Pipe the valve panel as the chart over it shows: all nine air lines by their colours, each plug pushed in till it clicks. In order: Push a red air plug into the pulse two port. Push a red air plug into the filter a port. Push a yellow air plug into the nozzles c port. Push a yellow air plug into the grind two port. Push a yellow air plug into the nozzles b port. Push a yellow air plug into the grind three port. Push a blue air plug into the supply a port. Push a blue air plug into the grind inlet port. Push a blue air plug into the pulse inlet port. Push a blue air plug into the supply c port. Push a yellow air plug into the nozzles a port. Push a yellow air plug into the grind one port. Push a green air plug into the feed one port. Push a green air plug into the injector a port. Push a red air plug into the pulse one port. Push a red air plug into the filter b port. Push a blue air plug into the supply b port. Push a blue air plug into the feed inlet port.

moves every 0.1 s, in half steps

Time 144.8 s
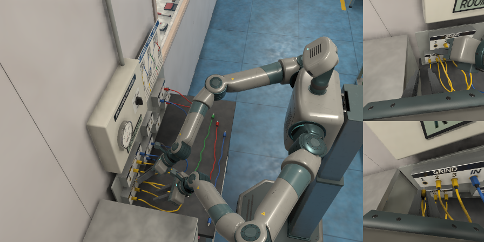C549 R432834450424563483518546587016e525764532 L454826426431571516522499598030e541750346

hold
hold
hold
hold
R497496505
R490496509
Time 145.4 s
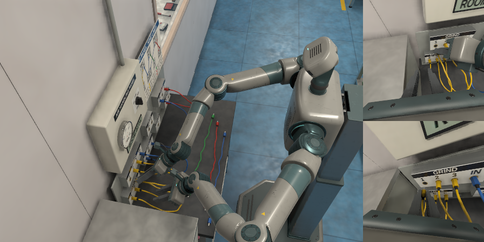C549 R431834451424563483518546587016e525765531 L454826426431571516522499598030e541750346

R480496511
R474496512
R470496511
R470496511
R470496511
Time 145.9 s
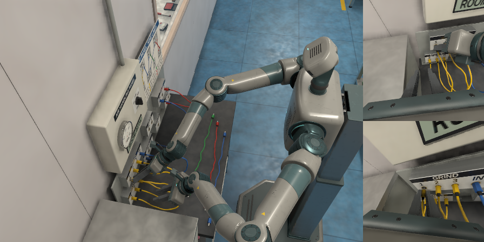C549 R426834452425563483518546587016e526766530 L455826425431571516522499598030e541750346

R470496511
R474496510
hold
R485496507
R489496507
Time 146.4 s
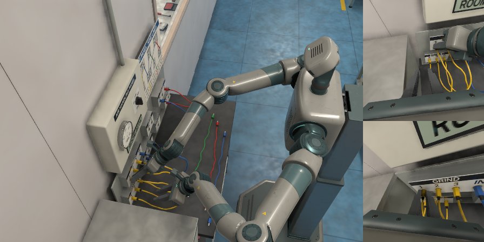C549 R424834452425564482519546587016e526767528 L455826426431570516522499598030e541750346

R499496504
R509496502
R511496502
hold
hold
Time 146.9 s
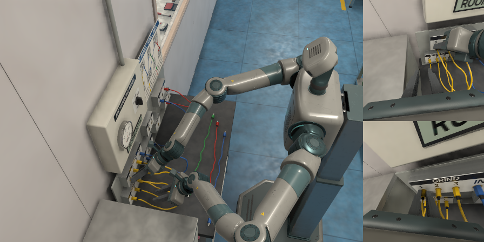C549 R424834452424563483518546587016e526766529 L454826426431571516522499598030e541750346

hold
hold
hold
R509494502500500500514
hold
